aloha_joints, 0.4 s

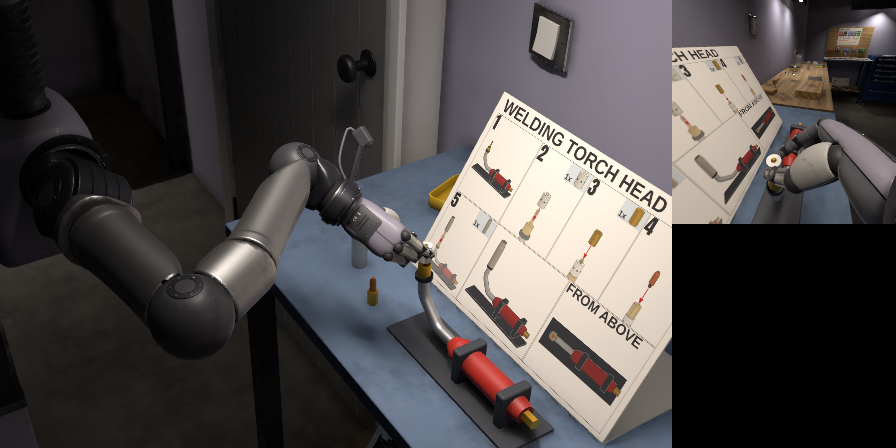R joints 142 88 42 135 35 96 -27, 459 -359 152, 74 -7 -66, -9 -100 1, 5, tips 13 26 105, 13 49 106, 5 38 53, -9 36 47. Torso joints 766. Base. Camera -119 -1157 894, 40 71 -58, 87 -49 -1
[2.480, 1.532, 0.730, 2.349, 0.618, 1.684, -0.467, 0.07, 0.013, 0.026, 0.105, 0.013, 0.049, 0.106, 0.005, 0.038, 0.053, -0.009, 0.036, 0.047, 0.766, 0.000, 0.000, 0.000]

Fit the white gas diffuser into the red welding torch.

[2.465, 1.533, 0.715, 2.349, 0.598, 1.672, -0.451, 0.00, 0.014, 0.041, 0.100, 0.016, 0.034, 0.100, 0.005, 0.038, 0.053, -0.009, 0.036, 0.047, 0.766, 0.000, 0.000, 0.000]
